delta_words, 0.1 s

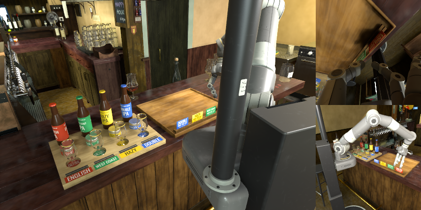R 328 495 1062, -11 93 -36, 92 -5 -39, 17, tips 0 -21 176, 30 122 159, 0 18 178, -30 125 156. Base. Camera 622, -2 46 89, 100 4 0

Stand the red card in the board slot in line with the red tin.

R right 23 down 4 away 14 tipnear 1 cw 16 tipright 1 close 1t500501500i500504496m500500500r500500500 B500500500
